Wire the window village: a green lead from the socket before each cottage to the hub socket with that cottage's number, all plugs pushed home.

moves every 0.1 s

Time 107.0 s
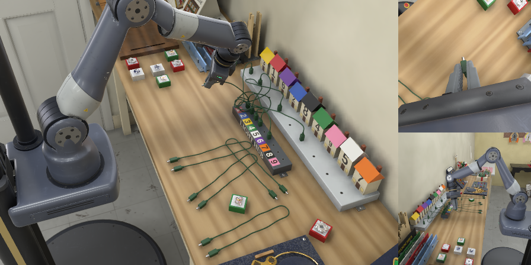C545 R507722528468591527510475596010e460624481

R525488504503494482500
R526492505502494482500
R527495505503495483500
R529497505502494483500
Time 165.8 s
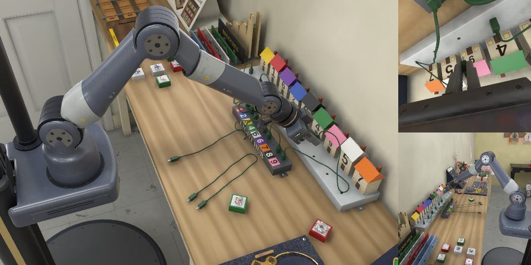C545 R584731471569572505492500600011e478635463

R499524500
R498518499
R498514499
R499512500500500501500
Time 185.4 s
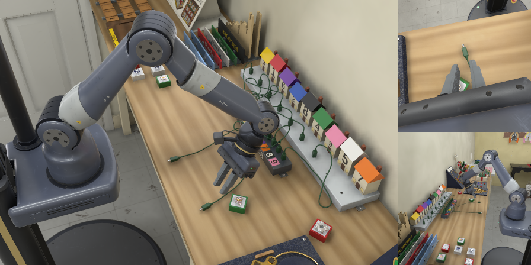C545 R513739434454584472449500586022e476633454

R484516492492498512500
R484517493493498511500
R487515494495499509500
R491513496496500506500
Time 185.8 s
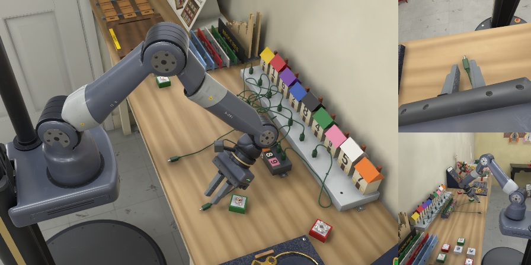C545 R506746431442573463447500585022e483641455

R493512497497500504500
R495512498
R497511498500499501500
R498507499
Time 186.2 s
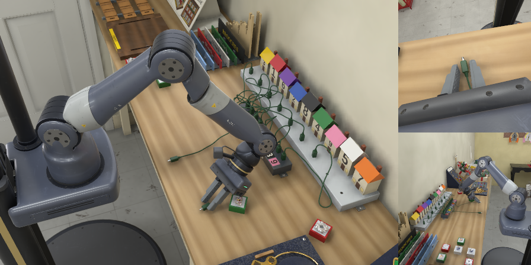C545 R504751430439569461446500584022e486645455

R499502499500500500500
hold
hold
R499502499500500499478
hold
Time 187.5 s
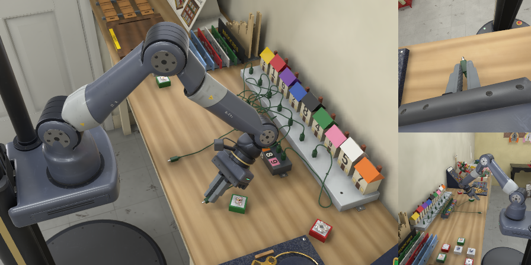C545 R507742431443573462447503585011e482640456

R525462513500503484500
R528466514501504482500
R529471513501505481500
R531474513501505481500
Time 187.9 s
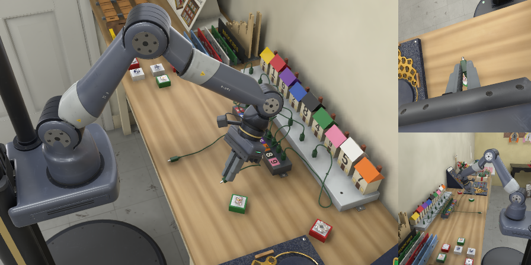C545 R520728437463586466455516588011e472630458

R532478511501504481500
R534481508502504481500
R535484506503505481500
R537487503503505481500
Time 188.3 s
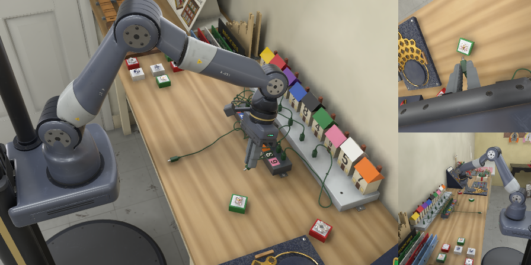C545 R535720441486594470468524592011e468626458

R538491501503505481500
R540494500504505481500
R541496498504505482500
R542498497504505482500
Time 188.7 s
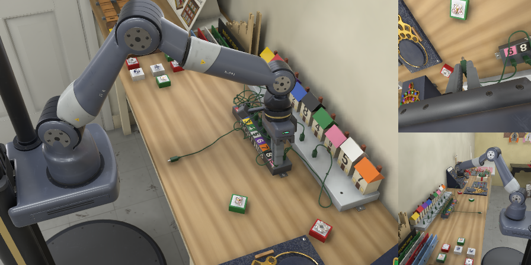C545 R553718441510597476482526595011e469627457

R542500496505505481500
R543500496506505481500
R543500496506505482500
R543500496506505482500
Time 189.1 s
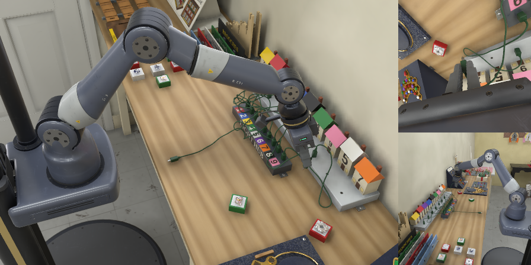C545 R572718439534592482496520598011e473631455

R543501495506505481500
R541501495507504482500
R539504496507504482500
R535508497507504482500
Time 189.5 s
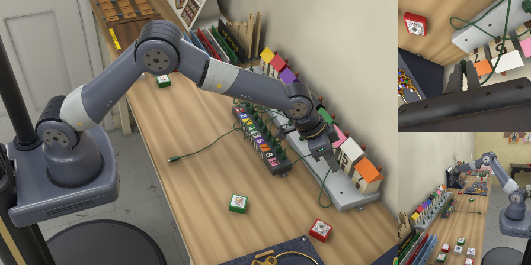C545 R590720438556582488507510599011e479637452

R528513498507503484500
R517517498506502487500
R508514499504501492500
R502506500502501496500
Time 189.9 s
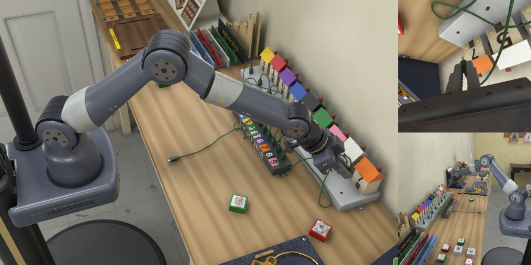C545 R597725437568573492511500599011e483642450

hold
hold
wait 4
R498498499
hold
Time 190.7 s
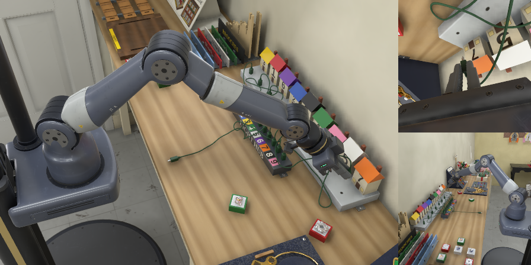C545 R597726437569572492511500599011e483642450

R499499500
hold
R499501500
R499512500
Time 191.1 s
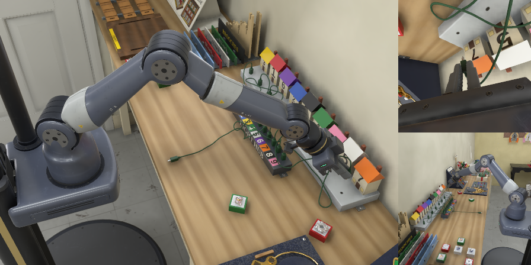C545 R597726437569572492511500599011e483642450

R499524501
R499527501500499500500
R498523501
R498517500
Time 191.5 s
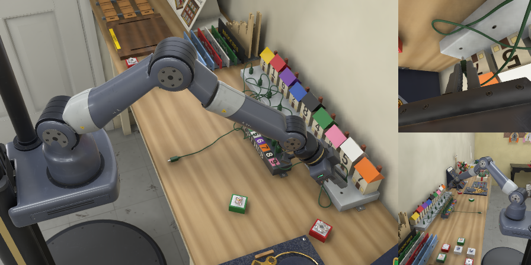C545 R597737438568573493511500599011e487647450

R499513500
R499513500
R499513500500500501500
R499516500500500503500
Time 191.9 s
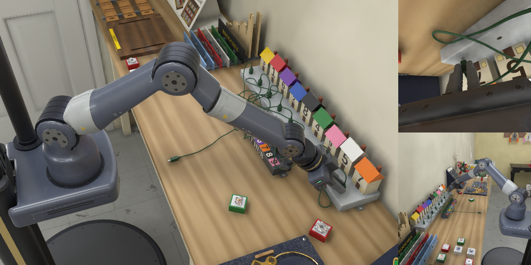C545 R597741437569572493511500599011e488650450

R498519500
R497515500501500503500
hold
hold
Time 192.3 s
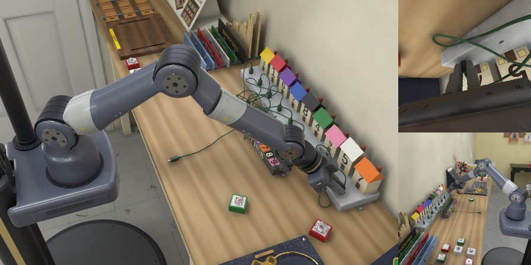C545 R597743437569572493510500599011e489651450

R498507500500500503500
R499501500500500501510
R499500500500500501508
hold
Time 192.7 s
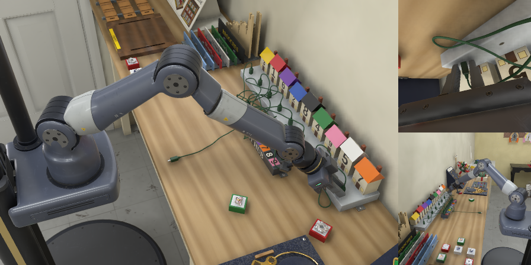C545 R597743437569572493510500599019e489651450

R499497500
R498496500
R492486500
R486473501499500502500
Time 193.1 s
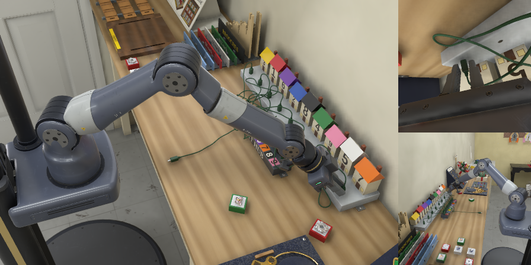C545 R596741437568573493510500599019e488648450

R483460502498499506500
R482453503497498510500
R475455506496497513500
R466464511495496515503
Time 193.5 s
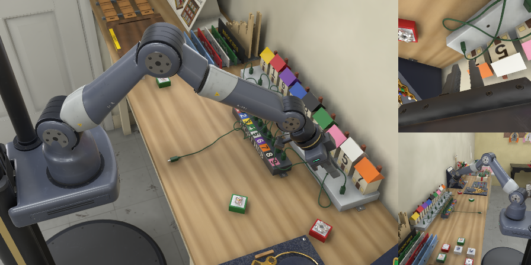C545 R588723439559580491507506600019e479636452

R458478516495496516500
R453489519496496516500
R450496522497495515500
R449499522497495515500
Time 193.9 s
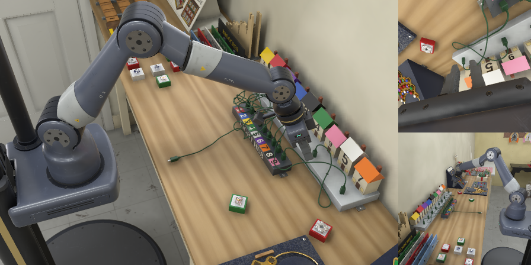C545 R569716447540591489498513599022e469627456

R449500523497496515500
R449501523497496515500
R449501522497496515500
R448501522498495515500
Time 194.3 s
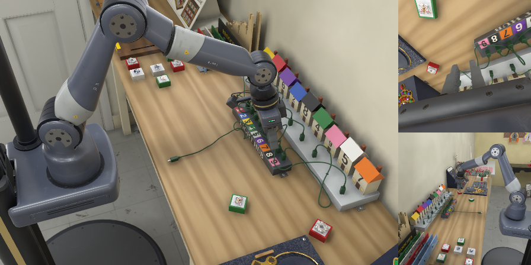C545 R547716456520597486489516598022e460621461

R450500522498495515500
R449500523498496515500
R449500523499496515500
R449501523500495515500
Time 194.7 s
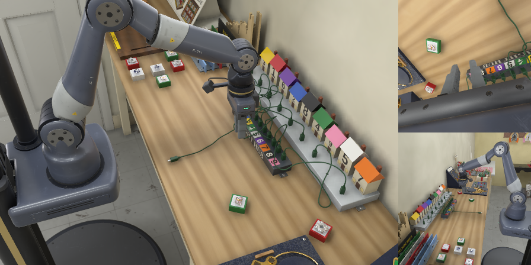C545 R525716466501599484479516596022e452617464

R450501523500495515500
R449502522499495515500
R451508520500495516500
R456517517500495517500
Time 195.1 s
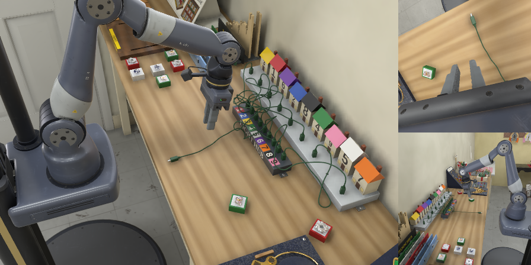C545 R504718475480596482468511594022e447615467

R465530511501495518500
R474540506501496517500
R485539501501497513500
R492529499501497509500
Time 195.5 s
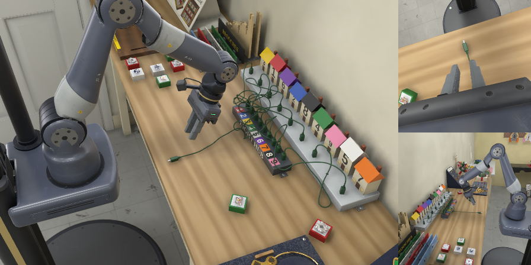C545 R492732478460589481461502592022e457621472

R496516498
R499505499
R500500499500500500500
hold
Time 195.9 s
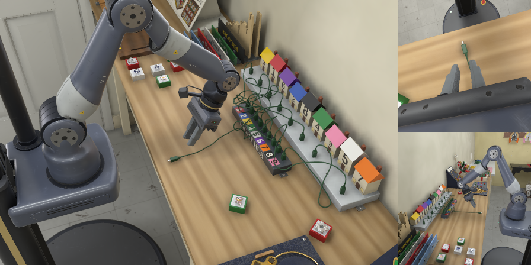C545 R491736478456588480459500591022e461623473

R499500499500500501500
R494504498498500504500
R490509496497500507500
R486514495495500511500
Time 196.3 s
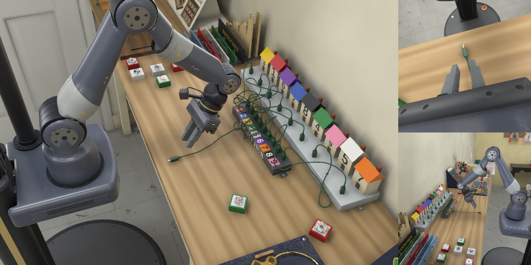C545 R489739477451584478459500591022e464625474

R483516494494499513500
R483517494494499512500
R486516495496499510500
R490514496497500507500
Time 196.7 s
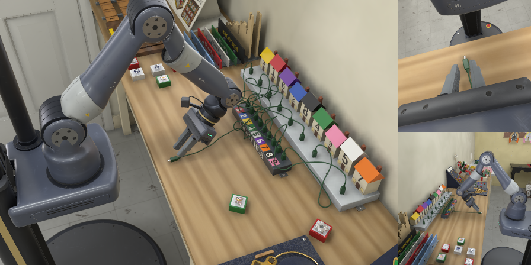C545 R482746475437573471458500591022e473633477

R493513497498500504500
R495512498
R496511499500500501500
R498507499
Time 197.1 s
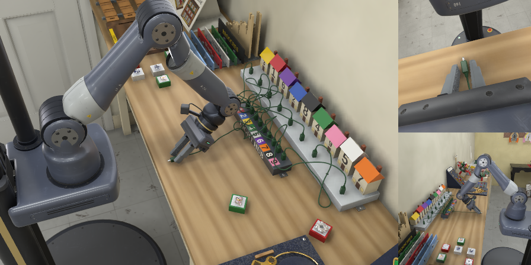C545 R480751474434569470458500591021e477638479

hold
hold
R499503499500500499478
hold
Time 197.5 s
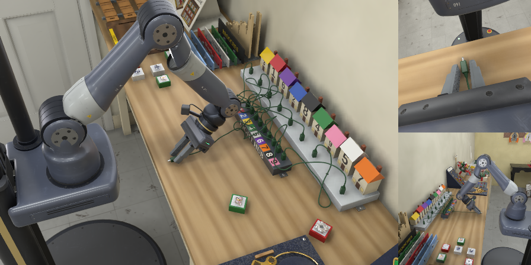C545 R480751474434569470458499591016e477638479

hold
hold
hold
hold
R500495497
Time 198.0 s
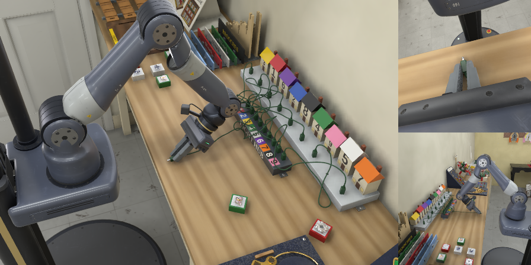C545 R480751474434569470459499591011e477638479

R501481497500500498500
R506465497500500495500
R513456496500501490500
R520454495501502486500
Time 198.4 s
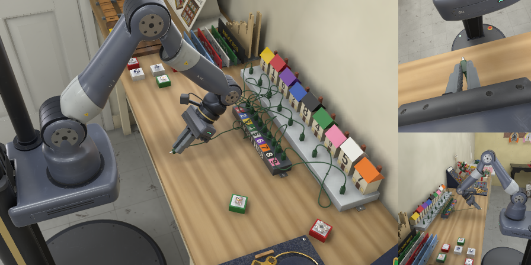C545 R483738473440574471459503591010e468629475

R526456494501503483500
R530464494501503482500
R536471493501503481500
R540480492501503482500
